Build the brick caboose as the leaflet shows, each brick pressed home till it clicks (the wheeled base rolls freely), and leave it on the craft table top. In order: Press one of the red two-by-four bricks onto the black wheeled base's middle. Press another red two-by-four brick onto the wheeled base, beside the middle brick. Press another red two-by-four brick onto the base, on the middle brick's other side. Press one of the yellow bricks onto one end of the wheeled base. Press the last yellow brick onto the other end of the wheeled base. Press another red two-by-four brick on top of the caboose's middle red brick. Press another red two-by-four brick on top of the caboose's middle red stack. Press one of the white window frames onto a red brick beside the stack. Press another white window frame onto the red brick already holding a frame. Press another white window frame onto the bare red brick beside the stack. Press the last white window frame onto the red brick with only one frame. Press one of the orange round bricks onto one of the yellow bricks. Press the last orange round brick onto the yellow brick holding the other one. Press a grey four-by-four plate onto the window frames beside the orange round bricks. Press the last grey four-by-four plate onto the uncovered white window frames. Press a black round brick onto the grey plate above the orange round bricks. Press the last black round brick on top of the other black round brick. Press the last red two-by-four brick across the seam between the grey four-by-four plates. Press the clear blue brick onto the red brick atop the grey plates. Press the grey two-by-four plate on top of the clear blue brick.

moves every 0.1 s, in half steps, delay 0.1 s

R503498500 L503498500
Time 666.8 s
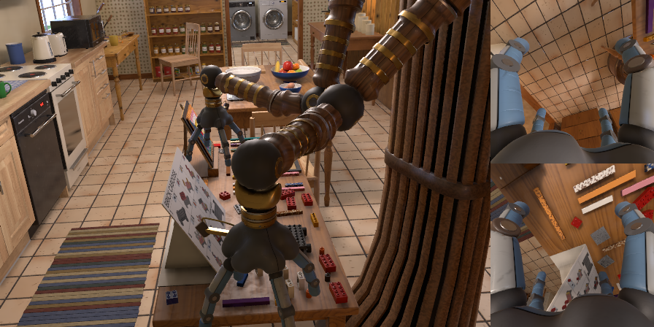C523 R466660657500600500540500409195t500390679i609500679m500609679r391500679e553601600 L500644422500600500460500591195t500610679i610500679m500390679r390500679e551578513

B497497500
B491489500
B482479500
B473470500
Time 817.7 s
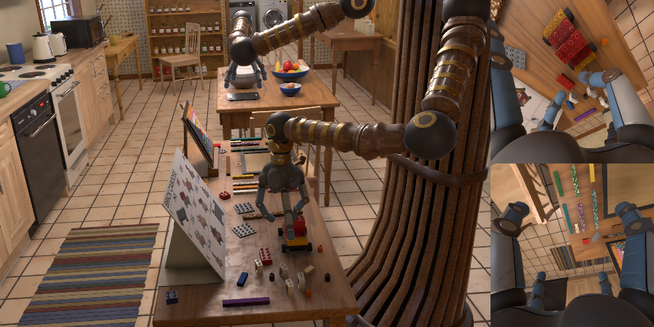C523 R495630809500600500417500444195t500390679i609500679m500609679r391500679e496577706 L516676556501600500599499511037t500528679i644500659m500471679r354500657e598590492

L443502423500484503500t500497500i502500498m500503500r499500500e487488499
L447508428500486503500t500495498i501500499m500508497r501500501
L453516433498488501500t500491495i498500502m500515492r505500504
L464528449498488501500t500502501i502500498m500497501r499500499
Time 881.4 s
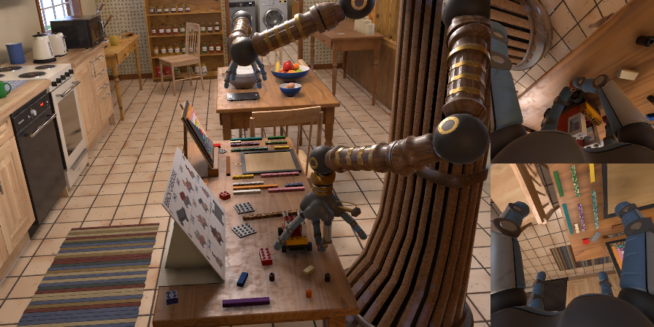C523 R495630809500600500417500444195t500390679i609500679m500609679r391500679e496577706 L549701560500600500515500401010t500515678i634500667m500485678r366500667e611590486

L503468498i492500505r508500505
L504464499i492500505r508500505
L503464500i492500505r508500505
L502466499i492500504r509500504
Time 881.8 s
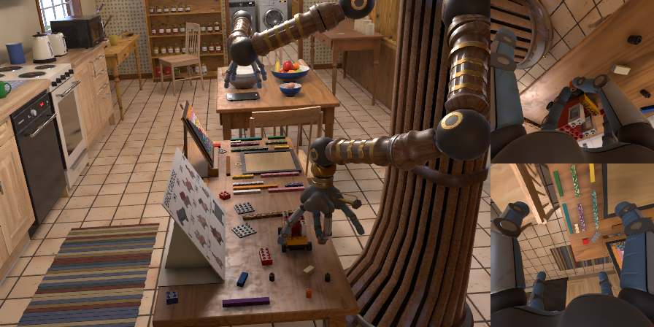C523 R495630809500600500417500444195t500390679i609500679m500609679r391500679e496577706 L549694560499600500515500401010t500515678i626500672m500485678r375500672e612588484

L502474499i495500502r508500504
L503484500
L503492500i496500502
Le493494500
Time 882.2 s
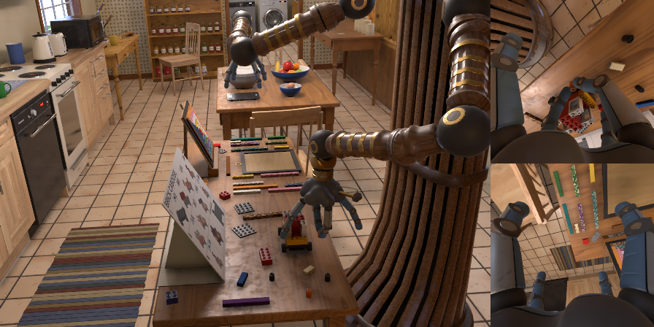C523 R495630809500600500417500444195t500390679i609500679m500609679r391500679e496577706 L549689560499600500515500401010t500515678i619500675m500485678r384500677e612585483

hold
hold
L503494500500494500500
L501486502500488500500
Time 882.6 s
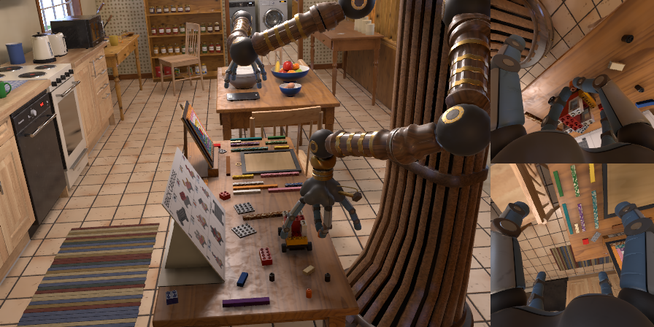C523 R495630809500600500417500444195t500390679i609500679m500609679r391500679e496577706 L549689560500600500517500401010t500515678i616500677m500485678r384500677e611585483

L502480506500482500500
L502476510500476500500
L501474519500470500500
L501476526500468500500
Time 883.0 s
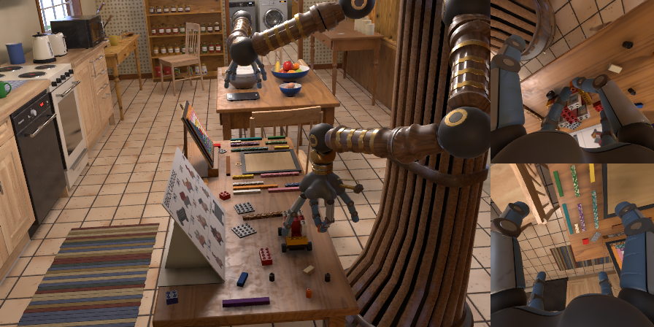C523 R495630809500600500417500444195t500390679i609500679m500609679r391500679e496577706 L549684563500600500534500406010t500515678i616500677m500485678r384500677e613588484

L500478527500466500500
L500480532500466500500
L499480533500466500500
L498484536499466498500
